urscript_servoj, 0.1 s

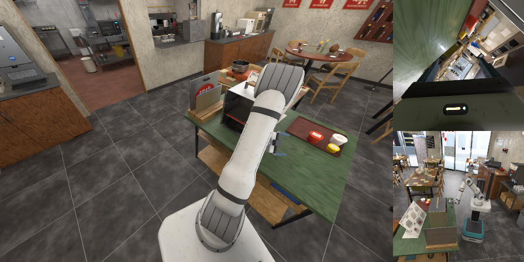R joints 56 35 129 -119 64 32, 209 -529 141, -34 -89 -30, 56 -45 70, 100. Torso joints 479. Base. Head -25 45. Camera -3 115 713, 64 -30 -71, -42 -91 0
servoj([0.9737, 0.6149, 2.2461, -2.0794, 1.1126, 0.5628])
rq_move(24)
set_torso([0.479])
set_base([0.000, 0.000, 0.0000])
set_head([-0.4375, 0.7842])

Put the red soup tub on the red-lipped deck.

servoj([1.0967, 0.6233, 2.1336, -2.1574, 0.9661, 0.3255])
set_base([0.000, 0.000, -0.0001])
set_head([-0.4353, 0.7852])
